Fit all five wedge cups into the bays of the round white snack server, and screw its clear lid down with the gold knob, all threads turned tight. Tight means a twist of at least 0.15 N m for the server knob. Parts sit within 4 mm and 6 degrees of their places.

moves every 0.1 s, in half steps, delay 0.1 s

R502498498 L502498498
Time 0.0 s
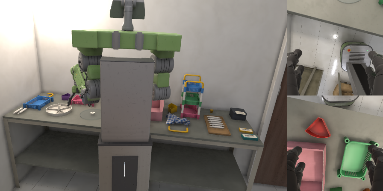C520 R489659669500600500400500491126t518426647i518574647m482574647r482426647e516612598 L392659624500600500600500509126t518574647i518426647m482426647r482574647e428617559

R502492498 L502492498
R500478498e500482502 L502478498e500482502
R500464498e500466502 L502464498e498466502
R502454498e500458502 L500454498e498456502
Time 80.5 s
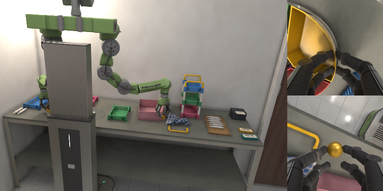C520 R547679636500600500405500468027t518479647i518522647m482518645r482483645e472619618 L297703696501600500406501465000t518505646i518493646m482493645r482505646e342626636

Rt500503499m500501500
Rt500502499i500496499m500502501r500498501 L500500498t500478488i500535477m500534477r500467478
Ri500497499 Lt500492496i500513494m500513494r500488494
Rm500502500r500498500 Lt500501500i500499500m500499500r500500501
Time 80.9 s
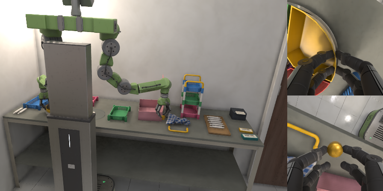C520 R547679636500600500405500468027t518479647i518522647m482519646r482482646e472619618 L297704696501600500406501465000t519506646i518493646m482493646r482506646e342626636

Rm500502500r500499500 Lr500501500
Ri500496499m500501500 Lt500501499i500499499m500499499r500501499
Rt500505499i500493498m500497499r500503499 Lt500502499i500499499m500499499r500502499
Rt500506498i500490497m500494498r500506498 Lt500505500i500495500m500495500r500506500
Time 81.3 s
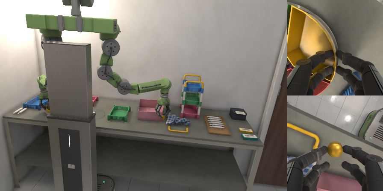C520 R547679636500600500405500468027t518479647i518522647m482520646r482481646e472619618 L297704696501600500406501465002t519509646i518490646m482490646r482508646e342626636

Rt500506498 Lt500508500i500493500m500493500r500509500
Ri500492498m500498499r500502499 Lt500506501m500495501r500507500
Rt500504499i500493499m500501501r500499501 Li500497500r500503500
R500498498500498500500t500503499i500495499m500503501r500497501 L500496498
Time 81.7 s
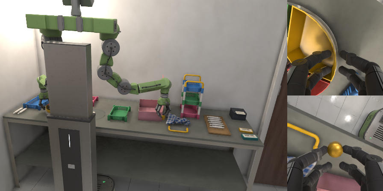C520 R547679636500600500405500468026t518479647i518522647m482516644r482485644e472619618 L297704696501600500406501465016t519516646i518484646m482484646r482516646e342626636

R500498498500486500500i500495499m500503501r500497501 L500482498
R500498498500470500500i500496499m500503501r500497501 L500460500500502500500
R498500498500444500500t500502500m500503501 L509428505
R498500498500420500500r500498501 L522406514500504500500
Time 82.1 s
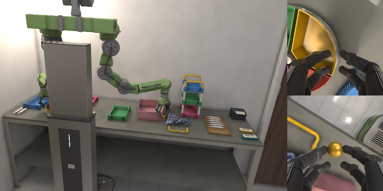C520 R547679636500600500416500446027t518479647i518522647m482520646r482482646e472619618 L298695696501600500406501466016t519516647i518484646m482484647r482516646e343625635

R500500498500406500500 L549410527500510498500
R500498498500400500500i500497499 L575428542500514498500
R500500498500400500500r500499500 L596460547498518498500
R500500500502398500500m500501500 L610486548500524498500
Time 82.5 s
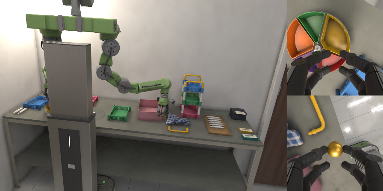C520 R547679636500600500473500404027t518479647i518522647m482521646r482481646e472617618 L313680704500600500403500475016t519516647i518484646m482484647r482516646e346621635

R500498500502398500500 L618498543500532498500
R498498498500400500500 L623500534500536498500
R498498498500410500500 L626498524502538498500
R500498498500422500500 L626500514502542498500
